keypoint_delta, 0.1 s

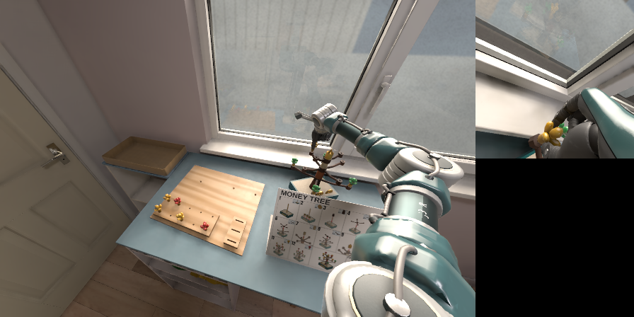R 379 457 644, 3 100 -1, 59 -1 81, 11, tips 15 29 124, 16 65 125, 7 45 63, -10 43 56, -22 42 51. Base. Head -30 40. Camera 1617, 0 64 76, 100 0 0

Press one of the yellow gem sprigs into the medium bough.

R500506501506499508493499491t501507498i501493498m500500500r500500500l501500500 B500500500
